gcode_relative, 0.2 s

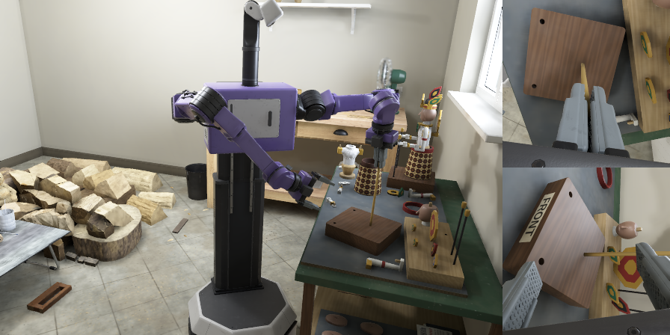R 319 218 172, -10 89 -45, 3 45 89, 94. L 377 391 303, -10 14 -99, 81 59 0, 7. Base. Camera 1547 -351 750, -91 22 -34, 23 97 3

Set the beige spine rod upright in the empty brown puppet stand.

T2 G91 G1 X0.2 Y0.3 Z-2.3 A0.0 B0.0 C0.0 S0.0
